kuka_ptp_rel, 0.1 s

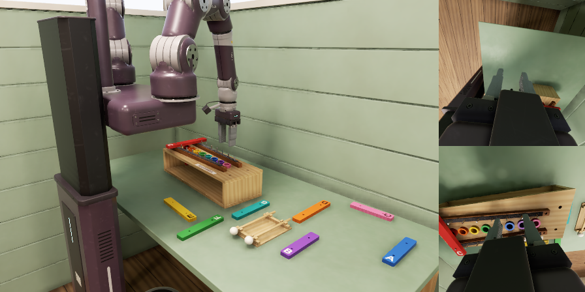R joints -25 29 46 88 3 16 24, 382 -35 938, 1 2 -100, -3 -100 -2, 47. L joints 72 16 31 122 0 10 14, 141 445 1015, 0 0 -100, 100 -6 0, 37. Torso joints 842. Base. Camera -427 -946 1298, 62 73 -30, 76 -65 0

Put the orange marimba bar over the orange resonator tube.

R: PTP_REL {A1 3.72, A2 -0.11, A3 0.30, A4 0.35, A5 0.44, A6 -0.43, A7 -4.55}
